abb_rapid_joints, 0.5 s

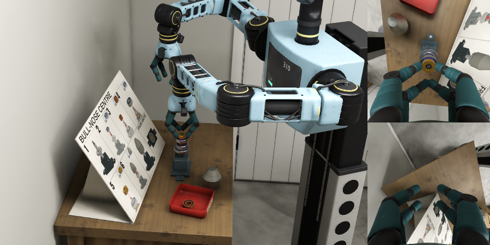R joints 73 97 -65 128 -84 95 81, 341 -375 201, 0 0 -100, -66 75 0, 31, tips 18 -23 131, 19 24 131, -19 24 131, -19 -24 131. L joints 91 -8 -96 81 -88 85 74, 374 -136 135, 0 0 -100, 96 -27 0, 19, tips 18 17 130, 19 -18 130, -19 -6 126, -19 6 126. Torso joints 752. Base. Camera 895 1344 1108, -29 -81 -52, -95 33 2
T_ROB_R: MoveAbsJ [72.9,96.6,-65.1,128.4,-83.6,94.9,81.4], vmax, fine, tool0;
T_ROB_R: g_MoveTo 30.9;
T_ROB_R: Set_thumb [18.4,-23.3,130.8];
T_ROB_R: Set_index [18.6,23.8,131.0];
T_ROB_R: Set_middle [-18.6,23.9,131.2];
T_ROB_R: Set_ring [-18.6,-23.7,131.2];
T_ROB_L: MoveAbsJ [91.4,-8.3,-95.5,80.8,-88.0,84.5,73.6], vmax, fine, tool0;
T_ROB_L: g_MoveTo 18.8;
T_ROB_L: Set_thumb [18.5,17.1,130.2];
T_ROB_L: Set_index [18.6,-17.8,130.5];
T_ROB_L: Set_middle [-18.6,-5.6,126.5];
T_ROB_L: Set_ring [-18.6,5.7,126.5];
Set_torso [751.8];
Set_base [0.0,0.0,0.0];

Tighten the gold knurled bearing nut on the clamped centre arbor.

T_ROB_R: MoveAbsJ [72.8,96.5,-65.1,128.3,-83.6,95.0,81.4], vmax, fine, tool0;
T_ROB_R: Set_thumb [18.5,-23.6,131.1];
T_ROB_R: Set_index [18.6,23.7,131.1];
T_ROB_R: Set_middle [-18.6,23.8,131.3];
T_ROB_R: Set_ring [-18.6,-23.6,131.3];
T_ROB_L: MoveAbsJ [91.3,-3.8,-95.2,88.6,-88.8,84.6,-1.2], vmax, fine, tool0;
T_ROB_L: g_MoveTo 3.9;
T_ROB_L: Set_thumb [18.4,1.2,123.9];
T_ROB_L: Set_index [18.6,7.1,118.9];
T_ROB_L: Set_middle [-18.6,5.3,120.9];
T_ROB_L: Set_ring [-18.6,-5.3,120.9];
Set_base [-0.2,0.1,0.0];
